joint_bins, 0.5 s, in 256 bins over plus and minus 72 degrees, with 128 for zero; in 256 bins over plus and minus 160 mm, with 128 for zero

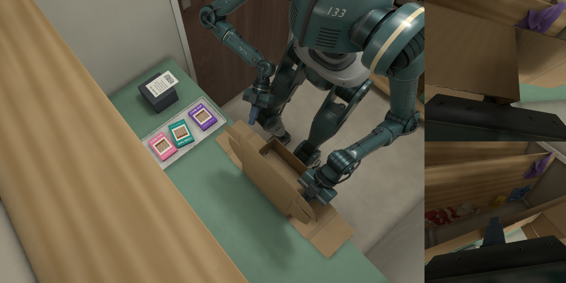R joints 34 38 -100 121 -21 -65 100, 315 -40 -9, 66 35 -66, -25 94 25, 0. L joints -13 21 5 119 18 -66 6, 434 316 36, 65 -1 -76, 1 100 0, 2. Torso joints 440. Base. Camera 732 393 1060, -20 -40 -90, -77 63 -10

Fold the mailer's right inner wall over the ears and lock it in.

134 128 134 127 137 130 124 1 128 128 128 128 128 128 128 0 128 128 128 128
